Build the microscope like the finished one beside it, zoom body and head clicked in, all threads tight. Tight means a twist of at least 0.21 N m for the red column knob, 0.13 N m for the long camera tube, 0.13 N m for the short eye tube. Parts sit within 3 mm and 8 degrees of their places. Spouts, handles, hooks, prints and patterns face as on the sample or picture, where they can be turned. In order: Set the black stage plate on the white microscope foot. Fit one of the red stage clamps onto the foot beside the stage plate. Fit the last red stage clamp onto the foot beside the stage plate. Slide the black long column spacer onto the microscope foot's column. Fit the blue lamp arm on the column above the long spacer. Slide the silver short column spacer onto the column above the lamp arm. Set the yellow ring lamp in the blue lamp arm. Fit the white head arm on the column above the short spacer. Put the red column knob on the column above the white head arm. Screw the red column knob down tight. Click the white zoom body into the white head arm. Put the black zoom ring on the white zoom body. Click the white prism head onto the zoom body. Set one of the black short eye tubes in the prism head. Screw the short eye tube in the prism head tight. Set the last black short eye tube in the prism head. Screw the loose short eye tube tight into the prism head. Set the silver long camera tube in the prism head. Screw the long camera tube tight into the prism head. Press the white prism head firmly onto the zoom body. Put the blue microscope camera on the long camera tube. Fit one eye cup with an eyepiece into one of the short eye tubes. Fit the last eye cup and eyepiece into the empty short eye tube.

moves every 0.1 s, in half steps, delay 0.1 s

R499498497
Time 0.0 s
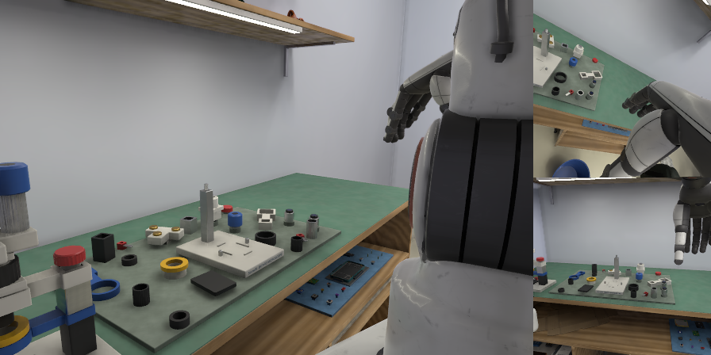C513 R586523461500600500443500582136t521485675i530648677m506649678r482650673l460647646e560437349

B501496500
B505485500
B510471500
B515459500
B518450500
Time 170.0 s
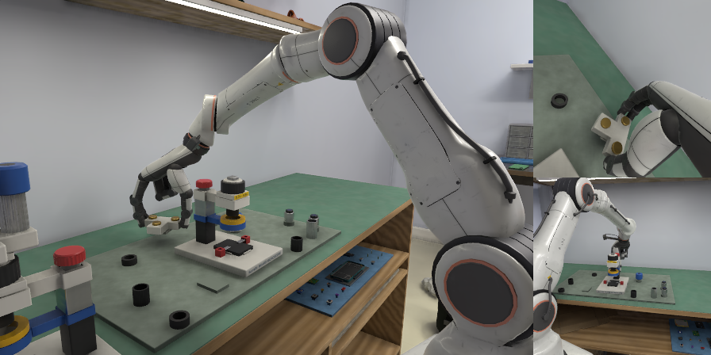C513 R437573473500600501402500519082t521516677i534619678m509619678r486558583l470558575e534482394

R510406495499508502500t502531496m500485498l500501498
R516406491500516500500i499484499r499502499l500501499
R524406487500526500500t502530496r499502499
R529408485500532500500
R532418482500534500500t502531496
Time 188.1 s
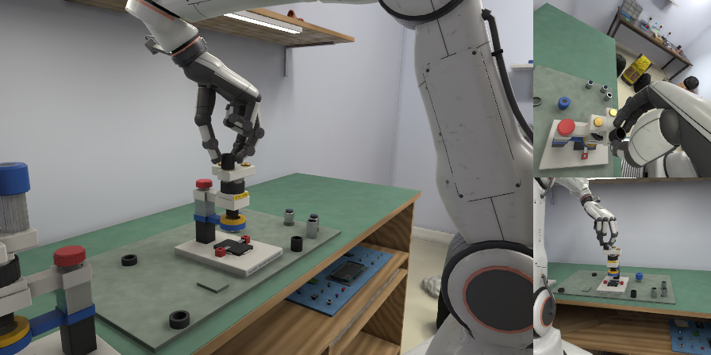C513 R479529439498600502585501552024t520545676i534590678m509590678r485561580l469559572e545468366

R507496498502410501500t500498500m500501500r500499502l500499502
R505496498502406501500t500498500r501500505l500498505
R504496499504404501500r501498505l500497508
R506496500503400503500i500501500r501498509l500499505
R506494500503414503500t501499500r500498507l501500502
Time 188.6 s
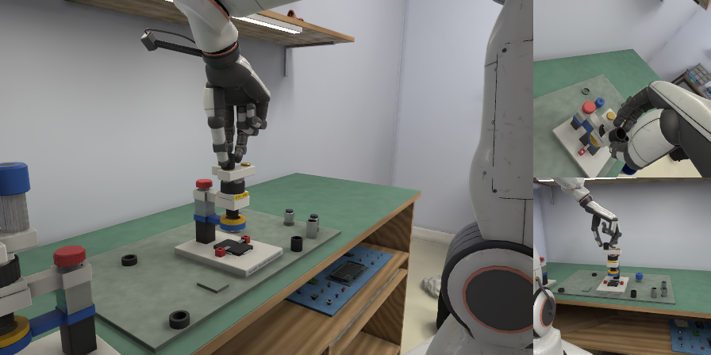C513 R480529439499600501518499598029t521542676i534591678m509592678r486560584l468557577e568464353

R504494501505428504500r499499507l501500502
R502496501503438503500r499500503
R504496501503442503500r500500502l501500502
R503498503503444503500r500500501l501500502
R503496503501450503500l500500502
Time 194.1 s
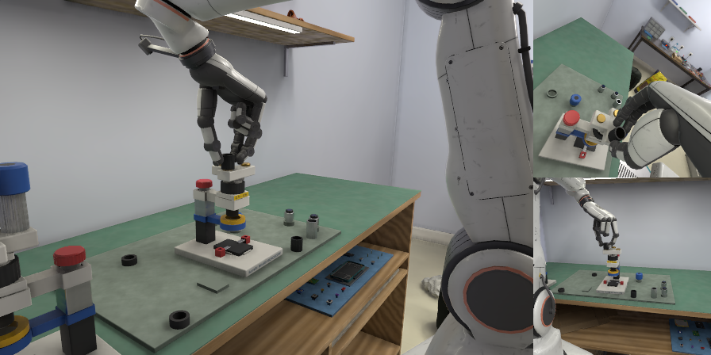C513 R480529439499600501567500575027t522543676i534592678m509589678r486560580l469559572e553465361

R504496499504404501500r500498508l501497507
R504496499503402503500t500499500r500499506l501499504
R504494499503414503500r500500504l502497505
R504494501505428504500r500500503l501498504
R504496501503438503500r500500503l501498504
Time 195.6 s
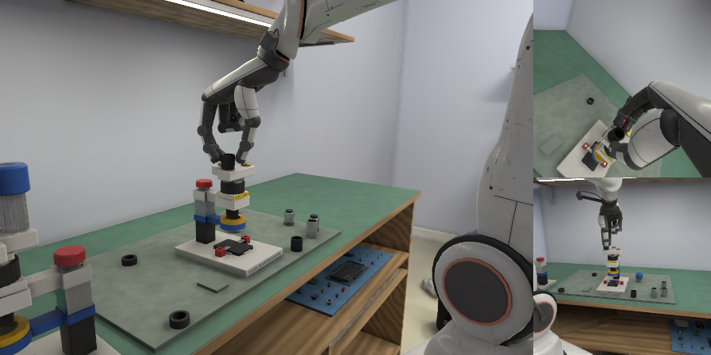C513 R481529440498600502406497535029t522541676i534592678m509592678r486557594l470555585e573464346

R500498500500432500500
R500498500500428500500
R499500502500422500500
R499500502499418497500i500497500m500498500
R498500499499418497500t500503501i500494500m500495500
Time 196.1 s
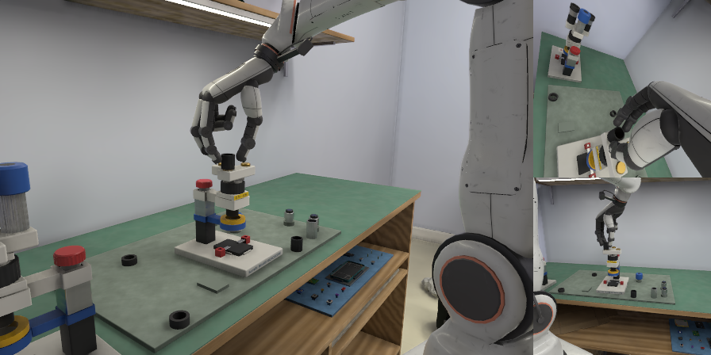C513 R480529440497600504405498469030t522541676i534592678m509592678r486557594l470555585e562465363

R498498499499416497500i500494500m500495500
R498498499497430497500t500504500m500495500
R500500500497464497500t500502499i499497499m500499500
R500500500t500505498i499496498m500499499r500500498l501500498
Rt500508497i499494498m500498498r500500496l501501496
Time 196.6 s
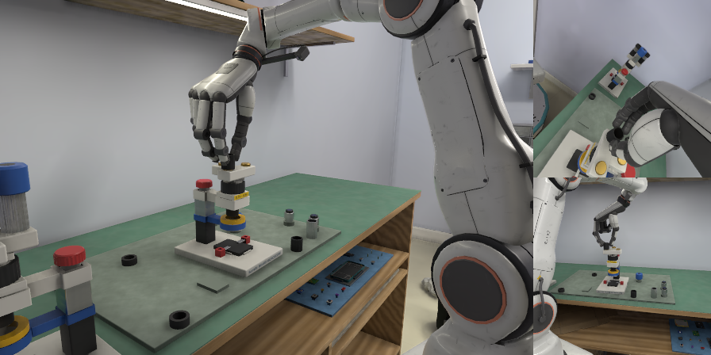C513 R479529440496600503442500419021t522544677i534588679m509586678r486557594l470555585e551470381

Rt500509498r500500496
Rm500498499r500500496l501501496
Rr500500496l501501497
R503496497t501506498i499493498r500501496l501501497
Rt501504499i499494499m500500501r500501496l500501497
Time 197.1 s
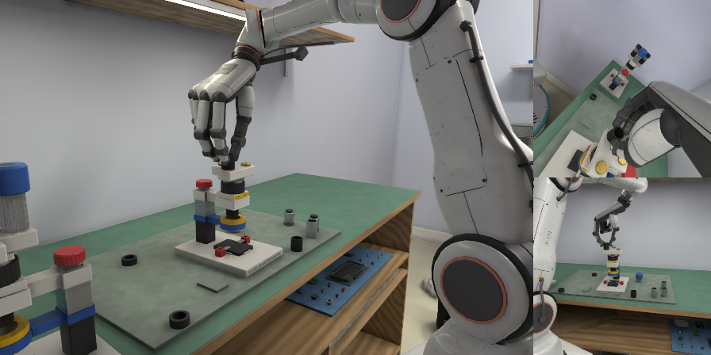C513 R479529440497600502442500419019t521546676i534588678m509585676r486557588l470557579e550471382

Rr500501496l500500497
Rt502505499r500501496l500501497
Rl500501497
R504498499500502500500t502504500i499496499r499502498
R504498499500526500500r499501500l500500501
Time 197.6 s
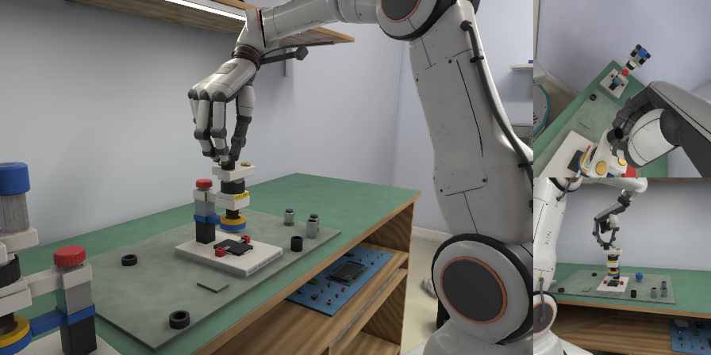C513 R479529440497600502442500419020t521545676i534587679m509585677r486559582l470558574e551470381

R504498499500560500500t502505499i499495499r499501501
R505498498499578502500
R505496498499582504500t502506498i499494498m500499499
R505496498499584504500r500500499l501500499
R505498498501580503500t502507498i499494498m500498499r500501498
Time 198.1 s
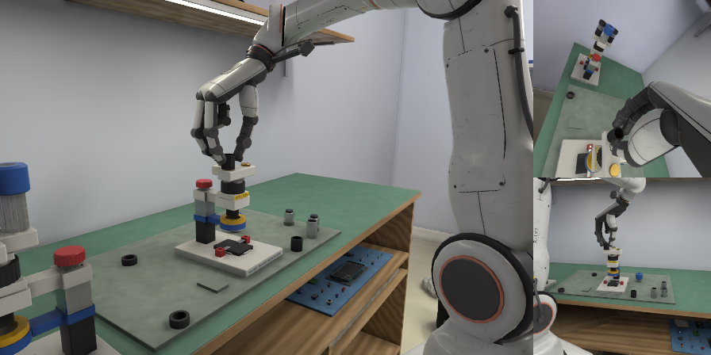C513 R480529440499600501408499460019t521545676i534587679m509585677r485560583l469559575e560466368

R506496496501574503500t503509498i499493498l500500498
R504496495501570503500m500497499r500501498l500501498
R504496495501564503500r500501498
R502496494503558503500i498492498
R504498495502556501500
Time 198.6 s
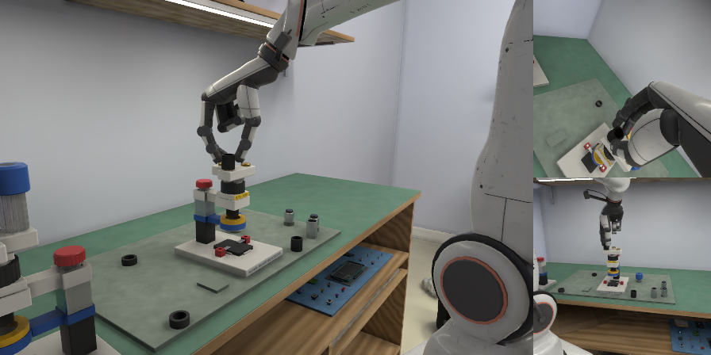C513 R481529440498600500404498527018t521546676i535587679m509584677r486561580l469559573e571464349

R504498495500554500500
R501498496502552501500
R501498496502550501500
R501498496500552500500
R501498496500554500500
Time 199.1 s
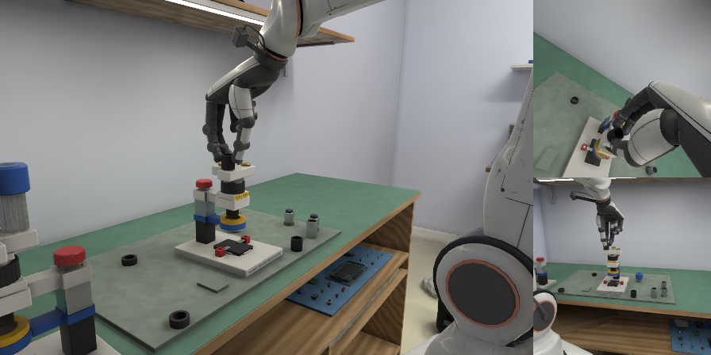C513 R481529440497600501430497571018t521546676i534588679m509584677r486561580l469560572e578465342

R499498496500556500500
R499498496498556499500
R499498496499558497500
R499498497499570497500
R499498497498584499500
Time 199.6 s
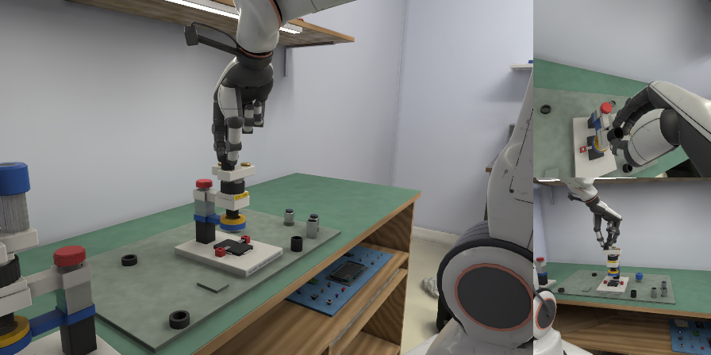C513 R481529439497600501476498597018t521546676i534588679m509584677r486561580l469560572e578465345

R499498497498594499500
R499498497496596499500
R497498497496594499500
R496498499496594499500
R496500499497576497500t501504499i499495499m500499500
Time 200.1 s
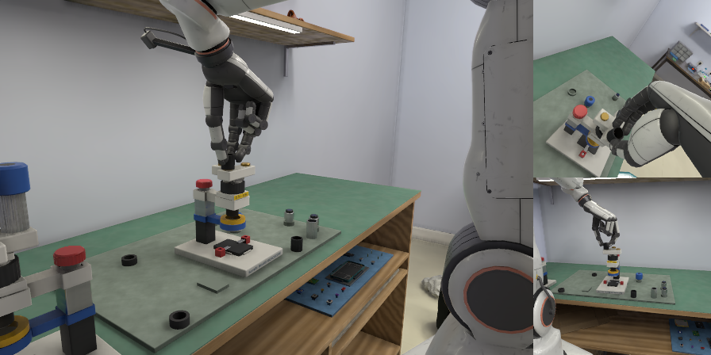C513 R480528439496600503557500582018t522546676i534587679m509584677r486561580l469560572e559464358

R498500499497538497500t500501500i500499500m499500500
Rt500499500i500501500m500501500
Rt501499500i500502500m500502500
R503498499498482499500t501498500i500502500m501502500
R504498499500444500500t501497500i500503500m500503500
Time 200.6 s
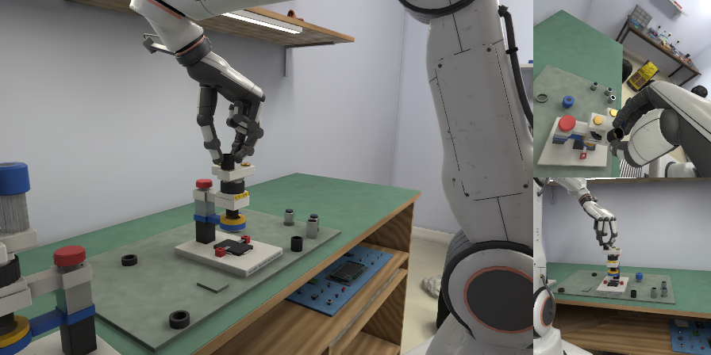C513 R480529439498600502582501557021t521544677i534589679m509585677r486561580l469560572e548467364

R506498500502416501500t500496500i500504500m500505500
R506496500504406501500t500498500
R504496499504402501500i500502499r500499502l501497503
R504496499504404501500i499500499m500501501r500497509l500498504
R504498501504410501500i499499499m500501501r500499507l501497508
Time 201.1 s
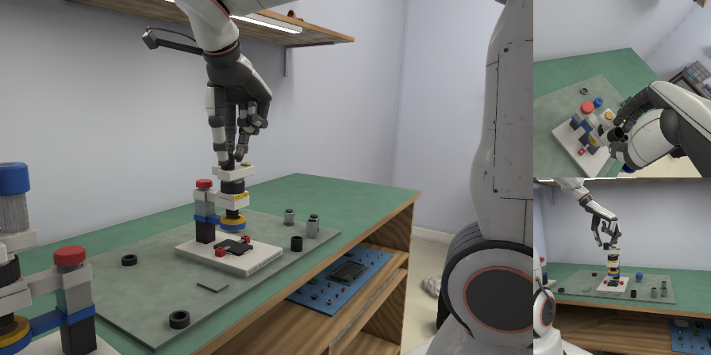C513 R480529439499600501521499598030t521541677i534594679m509591677r486561580l469559573e568464353

R504496501503426503500r500499504l500499505
R504496501503438503500i500499500m500501500r500500503
R504498501503442503500l501500502
R504498501501446503500r500500503l501500502
R501498503501448503500r500500503l501500502
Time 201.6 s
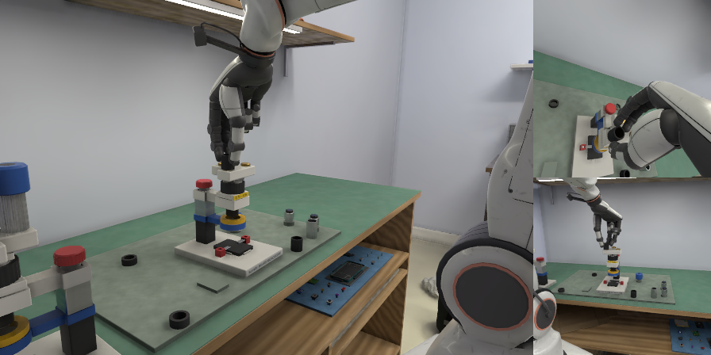C513 R481529439499600502452498588030t521541677i533593678m509592678r486558589l469556580e579465343

R501498503501450503500r500500503l500500503
R503498503501450503500r500499502
R503498503501450503500r500499502
R501498503499450502500
R499498502499448502500
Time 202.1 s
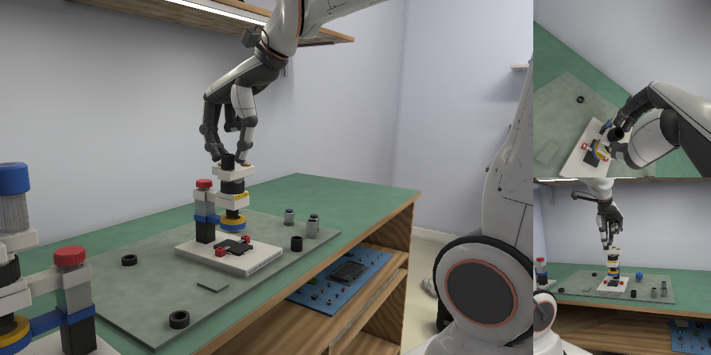C513 R481528440498600503416497554030t521541677i534592678m509592678r486558593l469556584e576465343

R499500502500444500500
R500500500500438500500
R499500502500434500500
R499500502498430499500
R500500500499424497500
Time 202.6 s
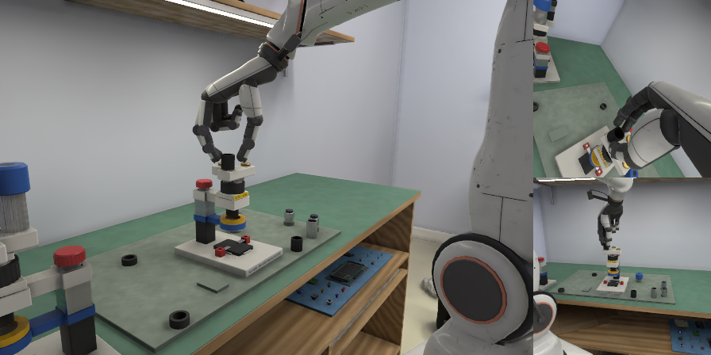C513 R480528440498600504400498500030t521541677i534592678m509592678r486557594l469556584e567464354

R499500502499420497500t500504500i500495500m500496500
R499500502499418497500t500505500i500494500m500495500
R498500499499420497500t500505500i500494500m500495500
R498500499497448497500t500501500i500498500m500500499
R500500500497486497500t500504499i499497499m500500499r500500499l501500499
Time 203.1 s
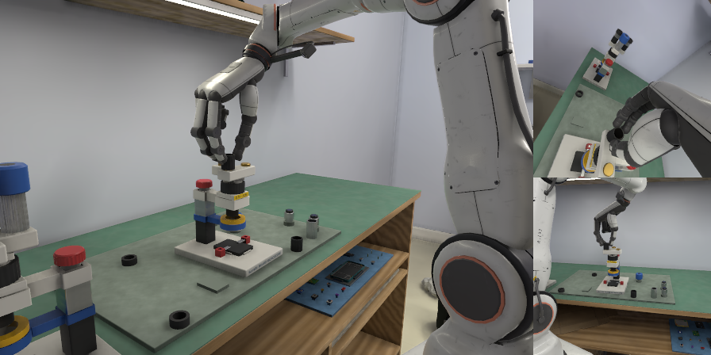C513 R480528440496600504427500432022t522545677i534589679m509588678r486557594l469556584e555468375

R504500499496530499500t500508498i499496498m500498499r500500496l501501496
R505500498496566501500t500509497i499495498
R505500498497580501500t501509497i499493498m500496499r500500496l501501496
R505498498499582502500r500500496l501501497
R505498498501582503500t503508498r500500496l501501497
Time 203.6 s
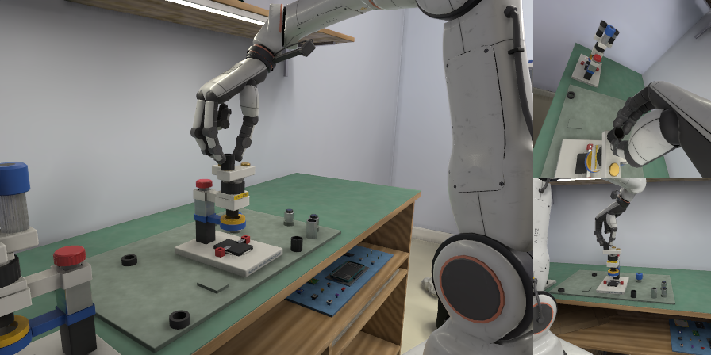C513 R480529440498600501409499458019t520547676i534588678m509586677r486557589l470557580e560466368

R503498497501576503500r500501496l500501497
R503498497501570503500r500501496l500500497
R503498497501566503500r499501496l500501497
R503498497501560503500
R503498497501556503500r499501497l500501497
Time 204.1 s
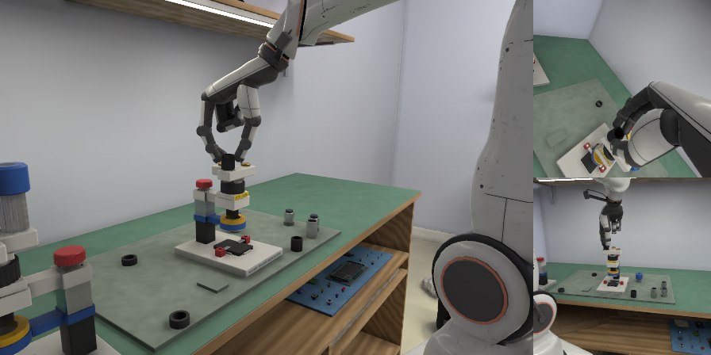C513 R481529440498600501404498527019t521546676i534588678m509585677r486558583l470558575e571464349

R503498497502554501500
R501500496500552500500r500502498
R501500496500552500500
R501498496500552500500
R501500496501550498500
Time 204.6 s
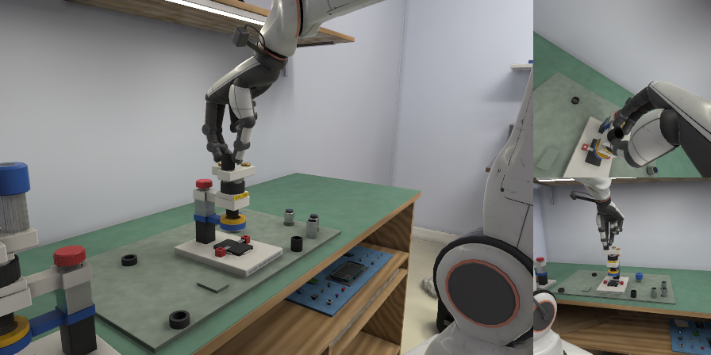C513 R481529440497600501430497571019t521546676i534588678m509585677r486560580l469559572e578465342

R501500496501554498500
R501498498500556500500
R501498498500560500500
R501500498498568499500
R499500497498584499500
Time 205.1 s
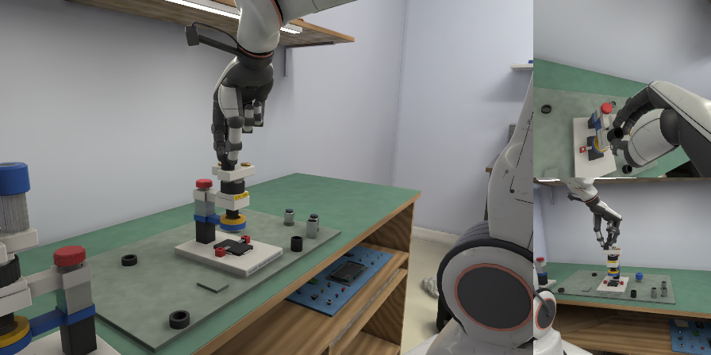C513 R481528439497600502474497597019t521547676i534588678m509585677r486560580l469559572e579465345

R499500497497594497500
R498500499497598497500
R498500499496596499500
R498500499496596499500
R498500499496576499500t503508498r500501499
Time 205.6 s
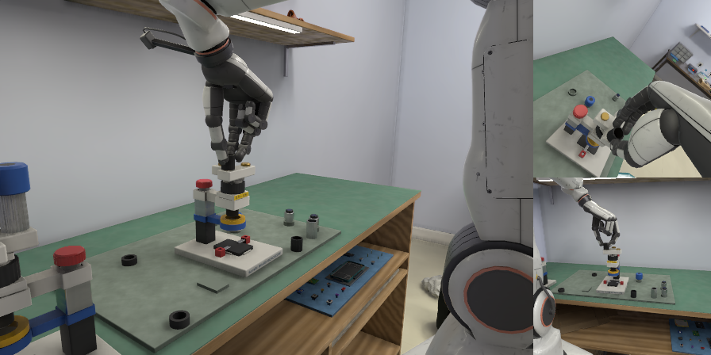C513 R480528439496600503557500582019t521546676i534588678m509585677r486560580l469559572e559464358

R498500499497540497500
R500500500499512497500
hold
hold
Rt502504499i499496499m500499500
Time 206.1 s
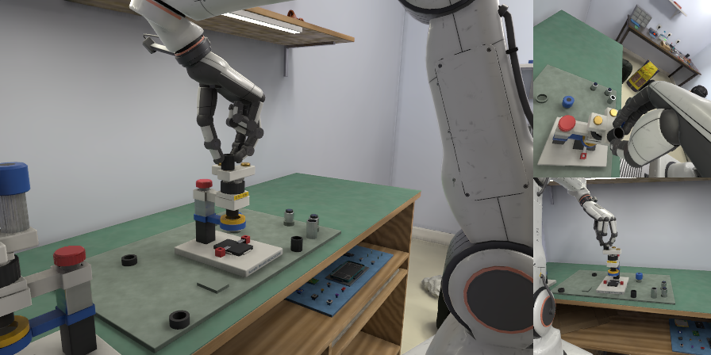C513 R480529439498600503582500557019t521546676i534588678m509585677r486561579l469559572e548467364

Rt500501500i500499500m500499500
Rt500499500i500501500m500501500
R503500499500494500500t500498500i500502500m500502500
R504500499500460500500t500498500i500502500m500503500
R506498502500424500500t500497500i500503500m500503500
R506496500502406501500t500499500
R504496499504404501500t501499500m500502500r500498503l500499502
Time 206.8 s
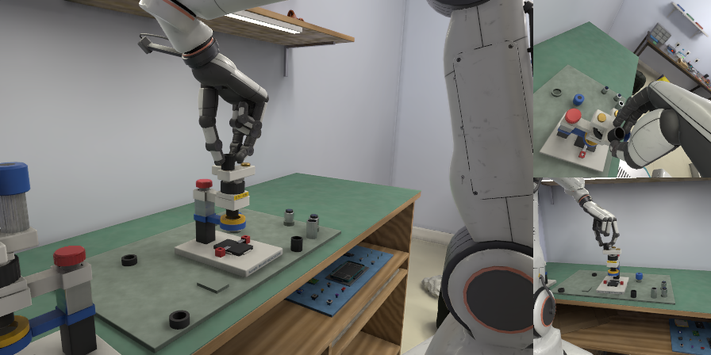C513 R480529439498600501562500579025t521543676i534591678m509588677r486561579l469559572e556465360

R504496499504402501500t501499501m500502501r500497509l501497508
R504496499504404501500m500502501r500499507l500499506
R504496501503418503500t500499500m500502501r500499504l500499503
R504496501503432503500r500500503l501498504
R504496501503440503500
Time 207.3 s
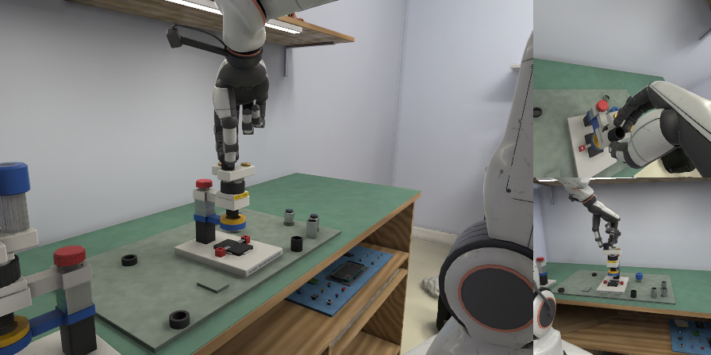C513 R480529439499600501478499598029t521542677i534593678m509591678r486558587l469557578e577464347

R504496501503444503500t500499500r500500503l501498504
R503496503501446503500r500500503l500500503
R503498503501448503500r500500503
R503498503501448503500
R503498503501450503500r500499502
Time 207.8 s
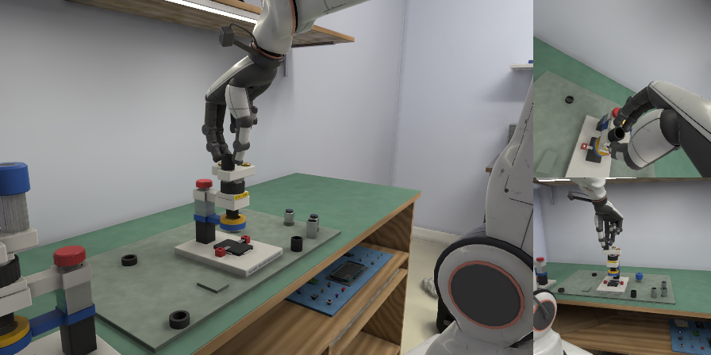C513 R481529439499600502430498572030t521541676i534593678m509592678r486558592l469555584e578465342

R501498503499450502500
R499498502499448502500
R501498503499446502500
R501498503500440500500
R499500502500436500500
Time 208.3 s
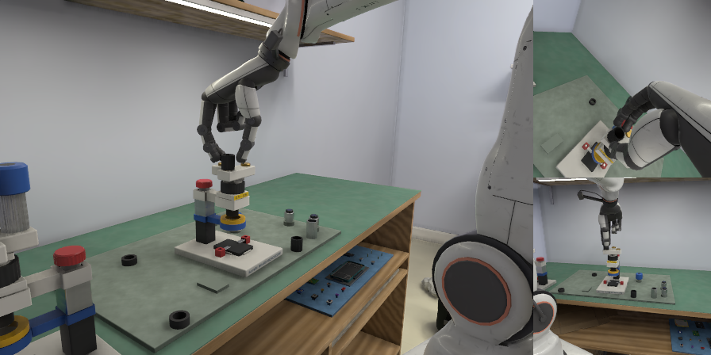C513 R481528440498600502405497530030t521541676i534593678m509592678r486557594l469555584e572464347

R499500502500432500500
R499500502500426500500
R499500502499420497500t500501500i500497500m500498500
R499500502499416497500t500505500i500493500m500495500
R499498502499418497500m500495500
